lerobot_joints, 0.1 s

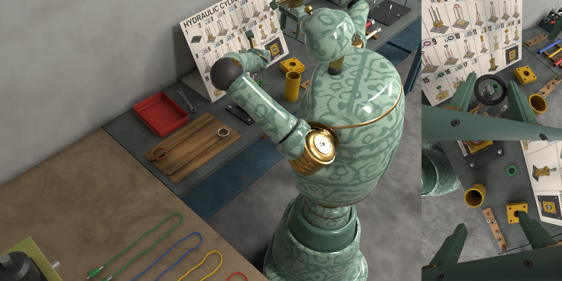R joints 96 92 -58 128 -131 148 103, 305 -409 298, 1 1 -100, 83 -56 0, 80. L joints 129 -7 -114 103 39 -27 -73, 404 -250 275, 31 -81 -49, -93 -36 0, 48. Torso joints 309. Base. Camera -11 1058 1271, 29 -62 -73, -92 -39 -4
{"right_j1.pos": 96.4, "right_j2.pos": 92.3, "right_j3.pos": -58.1, "right_j4.pos": 127.6, "right_j5.pos": -130.9, "right_j6.pos": 148.3, "right_j7.pos": 102.9, "right_grip.pos": 72, "left_j1.pos": 128.8, "left_j2.pos": -7.4, "left_j3.pos": -113.6, "left_j4.pos": 103.2, "left_j5.pos": 38.7, "left_j6.pos": -27.4, "left_j7.pos": -73.4, "left_grip.pos": 43, "t1.pos": 309.1, "forward.pos": 0.0, "left.pos": 0.0, "turn_left.pos": 0.0}

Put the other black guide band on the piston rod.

{"right_j1.pos": 96.4, "right_j2.pos": 92.3, "right_j3.pos": -58.1, "right_j4.pos": 127.6, "right_j5.pos": -130.9, "right_j6.pos": 148.3, "right_j7.pos": 102.9, "right_grip.pos": 72, "left_j1.pos": 122.5, "left_j2.pos": -7.6, "left_j3.pos": -114.2, "left_j4.pos": 103.3, "left_j5.pos": 34.3, "left_j6.pos": -31.2, "left_j7.pos": -72.5, "left_grip.pos": 34, "t1.pos": 309.0, "forward.pos": 0.0, "left.pos": 0.1, "turn_left.pos": 0.0}
